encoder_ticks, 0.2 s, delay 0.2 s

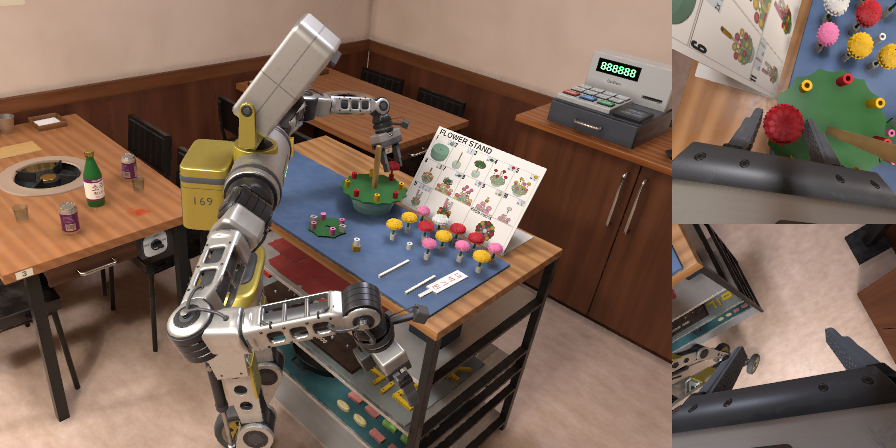R joints -36 72 54 105 92 -88 153, 363 -486 219, 37 21 -91, 49 -87 0, 110. L joints 71 81 -77 54 115 -74 -73, 430 601 142, 33 -28 -90, -66 -75 -1, 58. Torso joints 478. Base. Camera 221 -1285 1000, 1 86 -51, 100 3 7
1640,2866,2668,3243,3090,1049,3788,110,2850,2965,1174,2666,3360,1204,1215,58,478,0,0,2048

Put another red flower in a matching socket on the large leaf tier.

1640,2866,2668,3243,3090,1049,3787,110,2908,2982,1211,2705,3303,1140,1283,58,478,0,0,2048
